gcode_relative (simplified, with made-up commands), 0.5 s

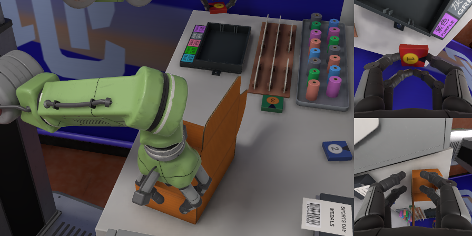R 550 -193 173, -1 26 -97, -100 3 2, 29, tips 18 -23 147, 18 22 147, -18 23 147, -18 -23 147. L 285 686 76, -18 29 -94, -84 -54 -1, 49, tips 18 33 146, 18 -32 146, -18 -6 140, -18 6 140. Base. Camera 795 -706 805, -33 70 -63, 91 42 -1

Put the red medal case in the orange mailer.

T1 G91 G1 X0.1 Y0.1 Z0.0 A0.0 B0.0 C0.0 S29.3
T2 G91 G1 X1.2 Y-4.4 Z11.2 A0.0 B0.0 C-0.5 S34.0
T2 M100 (thumb) 0.0 11.3 4.3
T2 M100 (index) 0.0 -15.3 7.1
T2 M100 (middle) 0.0 -13.3 5.7
T2 M100 (ring) 0.0 13.0 5.6
